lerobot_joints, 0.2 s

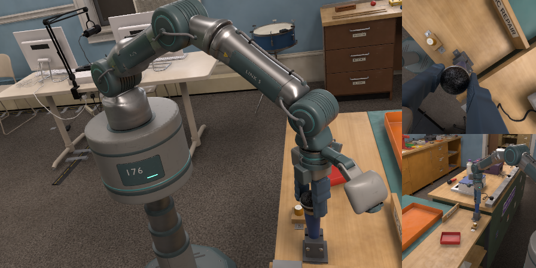R joints -37 60 62 0 58 112, 599 431 159, -1 0 -100, 97 26 0, 50. Torso joints 302. Camera 1228 185 751, -88 3 -47, 14 97 -19
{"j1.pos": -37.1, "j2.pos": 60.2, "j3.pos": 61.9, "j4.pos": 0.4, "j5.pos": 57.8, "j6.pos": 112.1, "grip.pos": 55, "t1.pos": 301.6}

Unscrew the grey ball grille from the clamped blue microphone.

{"j1.pos": -37.2, "j2.pos": 60.1, "j3.pos": 61.9, "j4.pos": 0.3, "j5.pos": 57.9, "j6.pos": 111.2, "grip.pos": 45, "t1.pos": 301.6}
